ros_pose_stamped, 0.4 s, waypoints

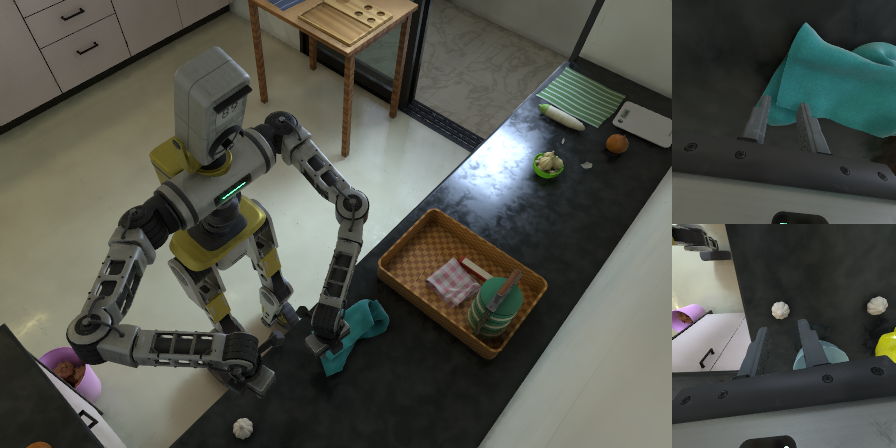R 469 -277 242, 0 0 -100, 98 19 0, 34. L 483 -41 52, 1 5 -100, 16 99 5, 32. Base. Camera 841 -439 1386, -38 44 -81, 73 68 2
right_pose: {position: {x: 0.4694, y: -0.2772, z: 0.2420}, orientation: {x: -0.635, y: -0.772, z: 0.001, w: 0.001}}
right_gripper: {position: 0.0341}
left_pose: {position: {x: 0.4826, y: -0.0411, z: 0.0517}, orientation: {x: 0.079, y: 0.997, z: 0.023, w: 0.003}}
left_gripper: {position: 0.0322}
base: {forward: 0.0000, left: 0.0000, turn_left: 0.000}

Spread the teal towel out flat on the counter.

right_pose: {position: {x: 0.4692, y: -0.2769, z: 0.2421}, orientation: {x: -0.635, y: -0.772, z: 0.001, w: 0.001}}
left_pose: {position: {x: 0.4817, y: -0.0420, z: 0.0185}, orientation: {x: 0.070, y: 0.997, z: 0.027, w: 0.005}}
base: {forward: -0.0001, left: 0.0000, turn_left: 0.000}
